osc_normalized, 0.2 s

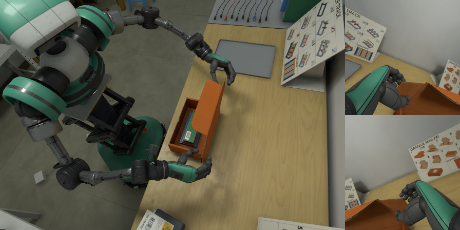R 657 -169 190, 31 83 -47, 94 -35 0, 36, tips 15 21 124, 22 72 125, 4 72 125, -13 73 122, -28 75 109. L 652 166 188, 32 -82 -47, -93 -37 1, 36, tips 15 -22 124, 21 -72 125, 4 -73 125, -13 -73 122, -28 -75 109. Base. Camera 744 -396 889, -30 43 -85, 93 34 -15

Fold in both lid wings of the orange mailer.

[0.000, 0.000, 0.000, 0.000, 0.000, 0.000, 0.41, -0.001, 0.029, 0.001, -0.006, -0.025, 0.000, 0.000, -0.031, 0.000, 0.000, -0.037, 0.000, 0.000, -0.030, 0.000, 0.000, 0.000, 0.000, 0.000, 0.000, 0.000, 0.45, -0.001, -0.032, 0.000, 0.000, 0.032, 0.000, 0.000, 0.031, 0.000, 0.000, 0.031, 0.000, 0.000, 0.024, 0.000, 0.000, 0.000, 0.000]
